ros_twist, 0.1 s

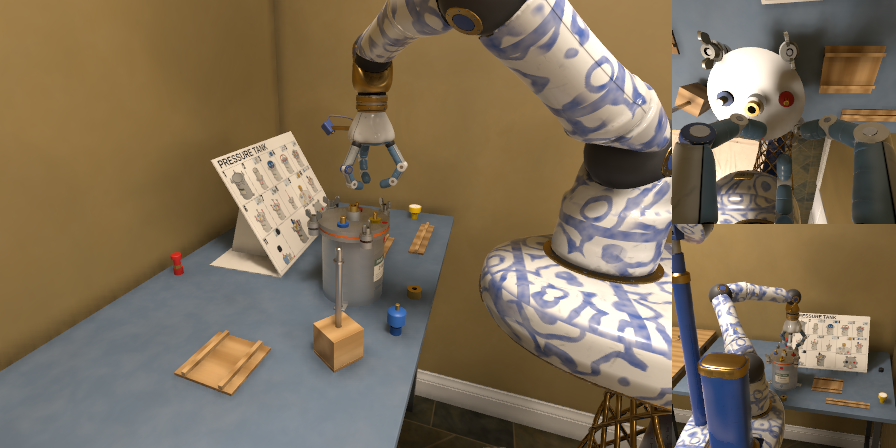R 459 -88 225, -2 1 -100, -52 -86 0, 40, tips 0 -29 133, 24 14 132, -24 15 132. Base. Camera 276 649 453, 30 -87 -38, -94 -33 0

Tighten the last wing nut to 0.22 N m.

twist: {linear: {x: 0.047, y: 0.047, z: -0.007}, angular: {x: 0.08, y: -0.07, z: 1.93}}
gripper: {position: 0.041}
thumb: {thumb_x: 0.000, thumb_y: 0.000, thumb_z: 0.000}
index: {index_x: 0.000, index_y: 0.000, index_z: 0.000}
middle: {middle_x: 0.000, middle_y: 0.000, middle_z: 0.000}
cmd_vel: {linear: {x: 0.000, y: 0.000}, angular: {z: 0.00}}
